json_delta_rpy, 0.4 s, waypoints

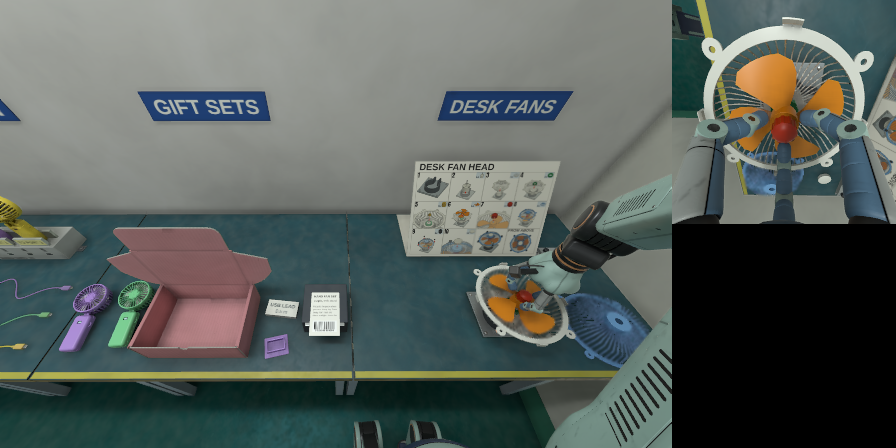R 329 -255 144, 0 -1 -100, 88 -47 0, 42, tips 0 -29 146, 26 15 147, -25 15 147. Base. Camera 52 210 708, 67 0 -74, 0 -100 0

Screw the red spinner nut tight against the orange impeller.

{"arm": {"position": {"x": 0.9, "y": -1.2, "z": 1.2}, "rotation": {"roll": -0.1, "pitch": 0.4, "yaw": 49.4}, "thumb": {"thumb_x": 0.0, "thumb_y": 0.6, "thumb_z": 0.6}, "index": {"index_x": -0.1, "index_y": -0.1, "index_z": 0.1}, "middle": {"middle_x": -0.1, "middle_y": 0.1, "middle_z": -0.1}}}
